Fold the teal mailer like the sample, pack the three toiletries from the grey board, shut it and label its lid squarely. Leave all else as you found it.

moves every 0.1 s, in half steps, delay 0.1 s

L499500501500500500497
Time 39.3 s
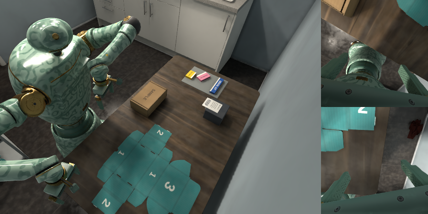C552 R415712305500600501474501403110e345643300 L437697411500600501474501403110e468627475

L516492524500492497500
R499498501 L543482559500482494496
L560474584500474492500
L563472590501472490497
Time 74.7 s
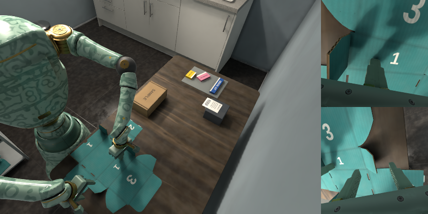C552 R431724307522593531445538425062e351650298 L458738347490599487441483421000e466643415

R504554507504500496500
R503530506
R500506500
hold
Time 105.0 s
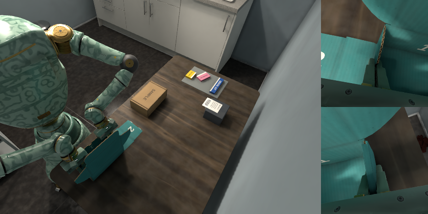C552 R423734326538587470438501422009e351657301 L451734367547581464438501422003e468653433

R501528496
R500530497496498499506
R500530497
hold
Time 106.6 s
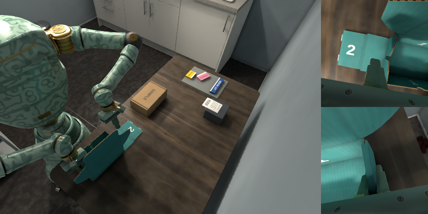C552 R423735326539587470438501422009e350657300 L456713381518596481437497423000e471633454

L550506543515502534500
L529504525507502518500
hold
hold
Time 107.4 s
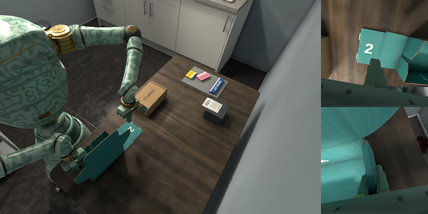C552 R423735326539587470438501422009e350657300 L466714391494599492438489423000e470631462

L543538550
R500500500501500496500 L552548562501500499500
R500500500504500493500 L547552555501500499500
R499502499508500491500 L530566535
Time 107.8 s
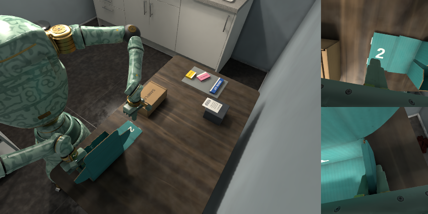C552 R423735326540587470438502422009e350657300 L474721399494600493437490423000e468633467

R499502499510498490500 L511576514
L500560500497500500500
L494530492493500504500
R499502499499500499500 L484508482486500511500
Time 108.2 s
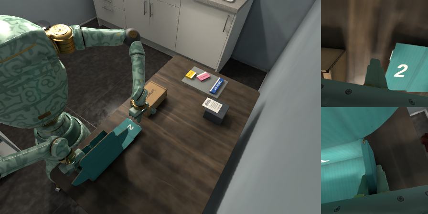C552 R423735326544587476438509422009e347658298 L477735403494600493437490423000e468638465

L476494471478500517500
R500502500496500501500 L476474471476500519500
R500502500492500503500 L478454473478500517500
R503500503490500504500 L474444472478500517500
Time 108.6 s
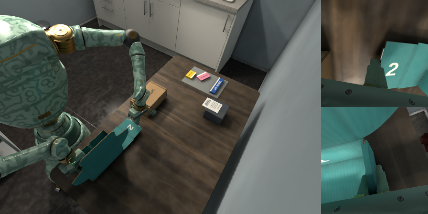C552 R423735325543587475438508422009e347657298 L474734399483596479439473425000e467639467

R503500503490500504500 L473444468476500519514e495484520
R503500503493500501500 L474448469479502519500
L477454472482502516519
L474462472485500513500
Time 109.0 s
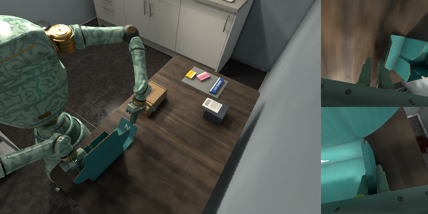C552 R422735326539587470437501422009e350657300 L469722393471589464444454431014e466636472

L474470472487500510518
L473476471493500507500
L473484468497500503518
L468498464
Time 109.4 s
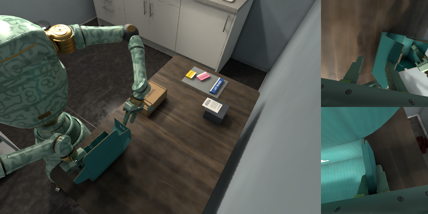C552 R423735326539587470438501422009e350657300 L464716387465583457448444435048e466636472

L466510461500500500518
L467516462497500503500
L471512466494502506512
L474510469492502506500
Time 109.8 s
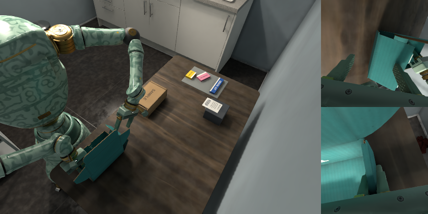C552 R423735326539587470438501422009e350657300 L457717378464582456449443436084e468638466

L476510471492500506500
L474512472497500503500
L474514472501500499500e508504466
L474514469e508502463
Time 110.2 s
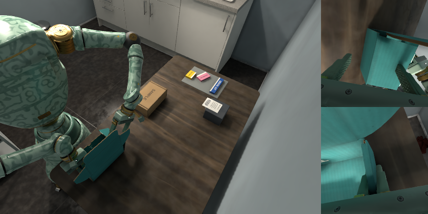C552 R423735326539587470438501422009e350657300 L452719372461578452451438439096e469641462

L477512472503500497488e507502465
L483512480510496484500
L490514487518492470474
L496516490524490456500
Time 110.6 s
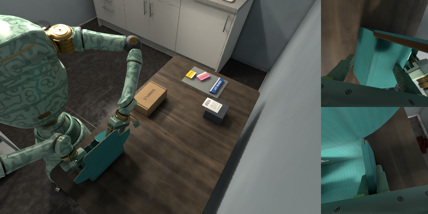C552 R423735326539587470438501422009e350657300 L447722366466582454448443436084e470640454

L501518493526490445492
L508522494525488437500
L513526496523490433492
L514530497512494442500
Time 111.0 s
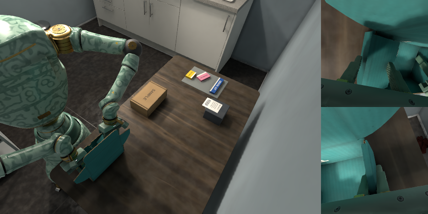C552 R423735326539587470438501422009e350657301 L447726365503595469438477425055e472638439

L514534500500496458489
L517534503493498473500
L517532503490500482491
L514524505491500489500
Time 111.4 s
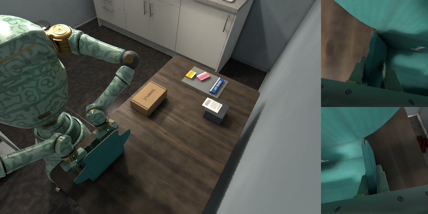C552 R423735326539587470438501422009e350657301 L450732364534590472437500422036e469645428

L511516508497500494490
L513510513501498499490
L513508513503498500490
L513506513504500499490
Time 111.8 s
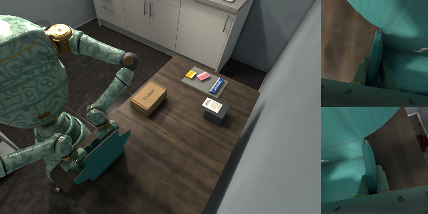C552 R423735326538588470437501422009e351657301 L452734364539586467437498422025e469647430

L510506510506500497490
L509506508506498497490
L507506507504498499491
L506506506504500499492
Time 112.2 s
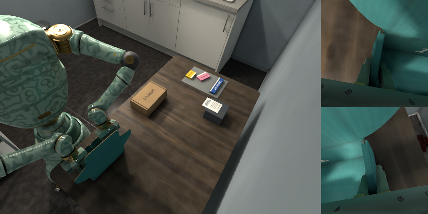C552 R423735326538588470437501422009e351657301 L453733365538586467437498422016e469647431

hold
L503504503504500499495
L503500503503498500495
L503494503501500501495
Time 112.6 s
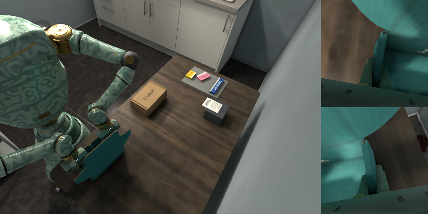C552 R423735326538588470437501422009e351657301 L453734366539586468437500422010e469647431

hold
L499494501500500503500
hold
hold
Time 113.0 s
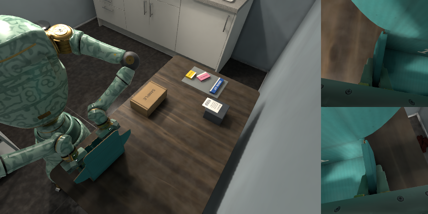C552 R423735326539587470437501422009e351657301 L453733365540586468437501422009e469647431

L500510503501500504506e501498499
L500520503e499504496
L500524503e497510497
L499530504e496516496
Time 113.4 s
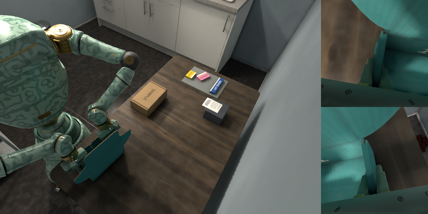C552 R423735326538588470437501423009e351657301 L453734365539586468437500423010e469647430

L500530506e496516496
L501528504
L501528504
L503528503
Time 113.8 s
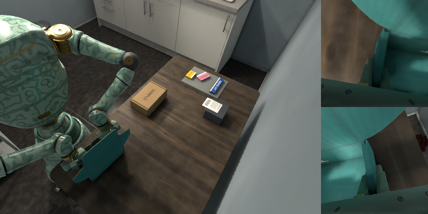C552 R422735326537588470436500423009e351657301 L453736365538587469437500423010e469647429

L503528503497498497500
hold
hold
hold
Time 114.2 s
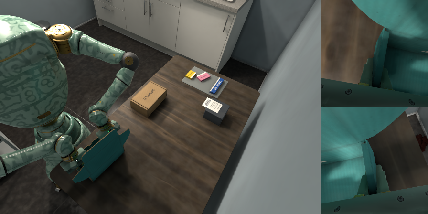C552 R422735326537588470436500423009e351657301 L453736365537588470437500423010e469647429

R501500499497498497500 L500504503499500499511
R501500499500498500500 L499478501500500500513
R501500499500500500500 L496438501503502503500e510460510
L492408506506504508503e514432517
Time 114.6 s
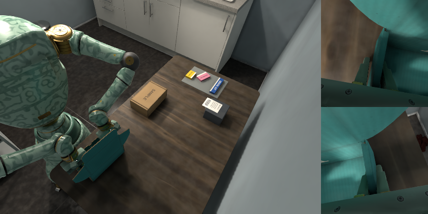C552 R423735326537588470437501422009e350657301 L453735366536588471437501423022e470646430

L499402518511508511500
R499496499 L512410534513516510506
R494470489e496476484 L535436562513528507500
R490442473500504500500e488458472 L553460588514540503506
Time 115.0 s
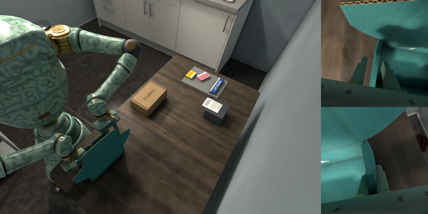C552 R423735326537588470437501423009e350657301 L453715369529592475431501427031e472632437

R483438455500506500500e473454462 L562472600513546501500
R475446437500506500500 L563476601513546501506e462500648
R472452425500506500500 L565476600514546500500
R471452424500508500500 L566474601513546498505
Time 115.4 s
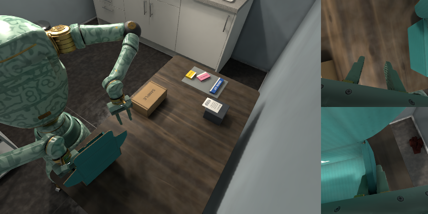C552 R419723317537588469435500424009e345648293 L465708389519595476412506453043e468627467

R471454427500508500500 L565474600513546498500
R471454427500508500500 L563476601514546500506
R472454425500508500500 L565476603514546500500
R474458430500506500500 L566474601514546500506
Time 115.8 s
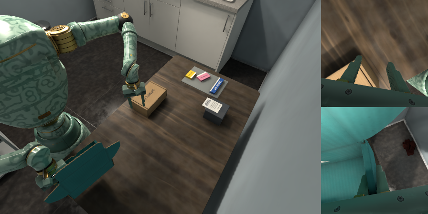C552 R413713300535588467431500428009e334641286 L479703411511597480401508486054e456630489

R483472458500504500500 L566474601514546500500
R494490486 L566476601514546500505
L568476602513546498500e480510514
L568474602513548498506e490508510
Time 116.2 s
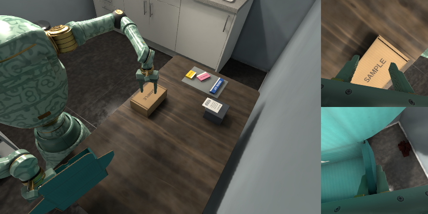C552 R410707291534588466428501430009e327637283 L493698432504599486402507521065e448631498

L566474601514548500500e500500500
L568474602516546498506e506498494
L568474602516546498500e511498489
L563476595513542498500
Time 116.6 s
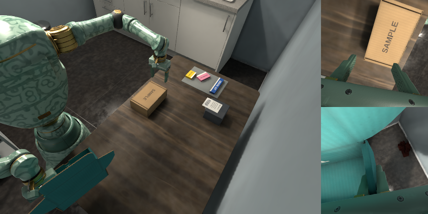C552 R410707291534588466428500430009e328637283 L507693454501600494416504554077e447632499

L540484559508526500500
L516492521
L503496503503502497500
hold
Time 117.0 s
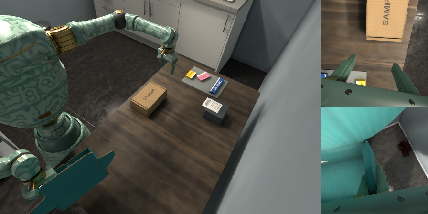C552 R410707291534588466428500430009e328637283 L515689467499600499428500570077e449631496

hold
hold
hold
R497498500
R496496501 L501498499
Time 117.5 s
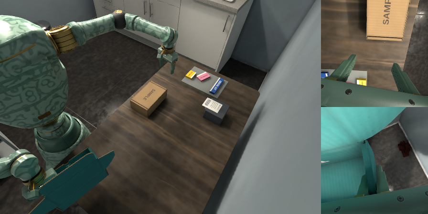C552 R410708291534588466428500430009e328637283 L515689467500600500429500570077e449631497

hold
hold
hold
B500501500
B499504499
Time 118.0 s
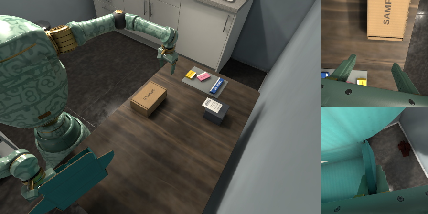C552 R409707291534588466428500430009e327637283 L516689467500600500428500570077e449631496

B498508498
B497513496
B496518495
B495523494
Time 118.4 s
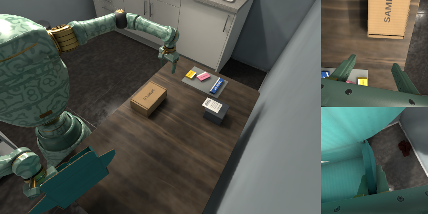C552 R410707293534588466428500431009e328637286 L518689469500600500429500570077e452631499

B494527493
B493530491
B492533490
B491537490
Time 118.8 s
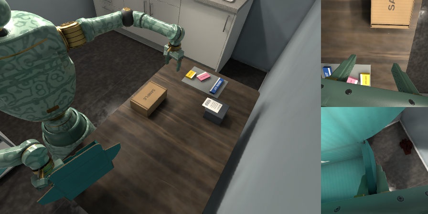C552 R414707301533588465427500432009e332637296 L525689474500600500430500572077e460631505

B491541489
B490543488
B490545488
B489547488
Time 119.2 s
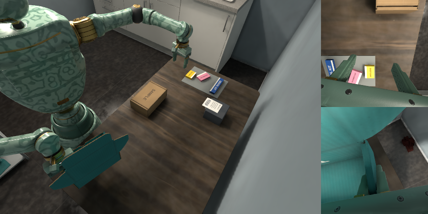C552 R421707313532588464424500435009e338637310 L537689483500600500433500574077e473631516

B489548487
B489549486
B489549486
B489549487
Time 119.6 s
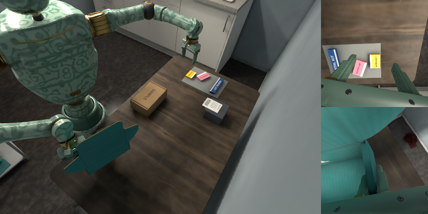C552 R428707327530588462422500438009e346637328 L552689492500600500436500577077e489631528

B489548487
B489547487
B490546487
B490544488
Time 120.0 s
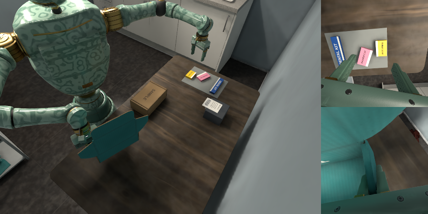C552 R437707342529588461419500441009e355637345 L567689501500600500439500579077e505631540

B491541489
B491539489
B492536490
B492532491
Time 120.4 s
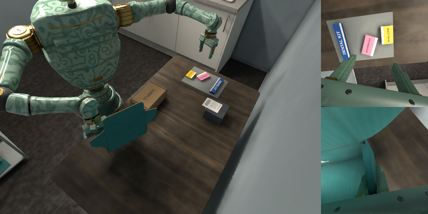C552 R445707353527588460417500444009e363637360 L580689509500600500442500581077e520631549

B493528493
B495524493
B496520494
L499500499 B496515496
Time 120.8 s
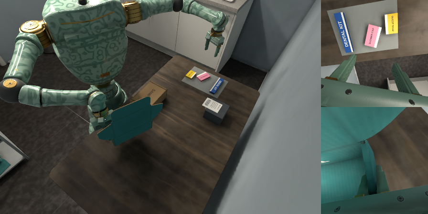C552 R451707362526588460416500446009e369637370 L590689514500600500444500583077e530631555

B497511498
B499506499
hold
hold
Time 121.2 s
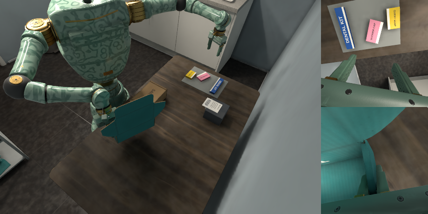C552 R453707365526588459416500446009e371637374 L593689516500600500444500583077e534631558

hold
hold
hold
hold
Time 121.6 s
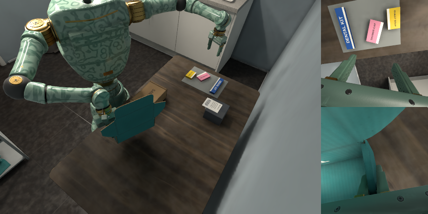C552 R453707365526588459416500446009e371637374 L593689515500600500444500583077e534631558

hold
R499502501e497512500 L499502501
R500516503e493542499 L500516500e501500499
R500534500e491572497 L500532500e503506497
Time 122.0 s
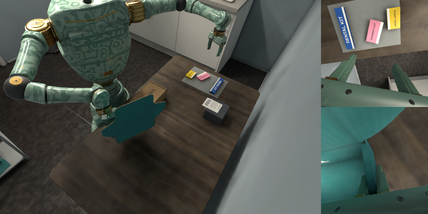C552 R453708365526588459416500446009e371638374 L593690515500600500444501583077e534631558

R500548500e491588497 L499546499501500501500e503518494
R500556500500500500500e493594499 L499554499e503522494
R501552501e494588500 L500552500e503520494
R499540501501500499500e496572496 L500542503e501520496
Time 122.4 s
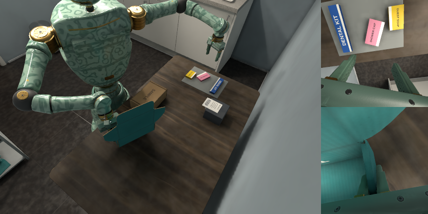C552 R453719365526588460416500446009e369655374 L593701515500600500444500583077e535634557

R499536501e496570496 L499538501e500520497
R499538501e497574497 L499538501e500516494
R500528500e499572496 L499530501e499508496
R501510501499500499500e499554499 L499514501499500499500e499496496
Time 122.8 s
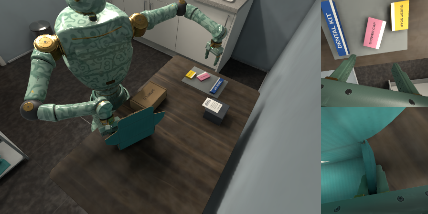C552 R453727364526588460416501446009e368671373 L593709515500600500444500583077e535638556

Re500528503 L499500501e499492499
hold
R499500501
hold
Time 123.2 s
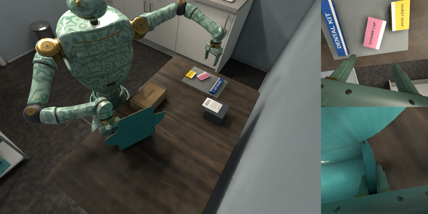C552 R453727365526587459416501446009e368678373 L593710515501600500444501583077e535637555

R497502500500500500507 L499502499500500500497
R486514495 L486524483500502500500
R472528486500502500500 L470556465501502501497
R474534486 L463574458501502501500
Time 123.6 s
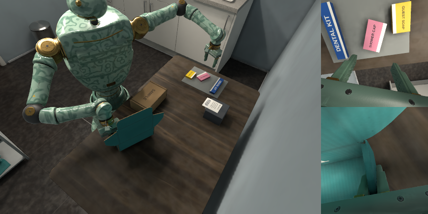C552 R451730364526588459415500447010e367679373 L591714513500600500445500583072e535638555

R487528493 L467576462500502500497
R497516500 L479572476
L490570490500500500497
R500502500 L497554497
